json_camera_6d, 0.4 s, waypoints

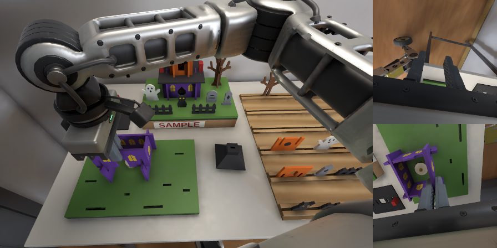R -143 60 349, 0 64 77, 3 77 -64, 4. L -468 109 261, 0 64 77, -4 -77 64, 34. Base. Head -17 50. Camera 437, 0 -64 -77
{"right": {"position": [-0.143, 0.060, 0.349], "rotation": [0.999, -0.025, 0.021, 0.033, 0.768, -0.640], "gripper": 0.004}, "left": {"position": [-0.468, 0.109, 0.261], "rotation": [-0.999, 0.025, -0.026, -0.036, -0.767, 0.641], "gripper": 0.034}, "base": [0.000, 0.000, 0.000], "head": [-0.296, 0.874]}

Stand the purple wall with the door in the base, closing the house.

{"right": {"position": [-0.142, 0.074, 0.366], "rotation": [0.999, -0.025, 0.022, 0.033, 0.768, -0.640], "gripper": 0.000}, "left": {"position": [-0.468, 0.109, 0.261], "rotation": [-0.999, 0.025, -0.026, -0.036, -0.767, 0.641], "gripper": 0.034}, "base": [0.000, 0.000, 0.000], "head": [-0.296, 0.873]}
